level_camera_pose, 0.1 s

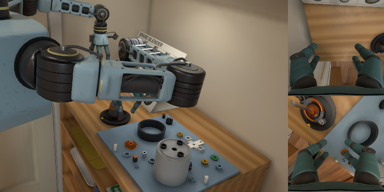R -16 460 845, 0 100 1, 98 0 -19, 42, tips 18 -29 131, 19 29 131, -19 28 131, -19 -28 131. L -171 417 1192, 0 100 -1, 52 -1 -85, 91, tips 18 53 131, 19 -54 131, -19 -53 131, -19 53 131. Base. Camera 577, 5 44 90, 99 -10 0
R496615461500600501598500481042t500500500i500500500m500500500r500500500 L457604548500600499552499415091t500500500i500500500m500500500r500500500 B500500500

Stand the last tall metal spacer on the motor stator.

R505617446500600500599500489043t500499500i500501500 L457604548500600500552500415091
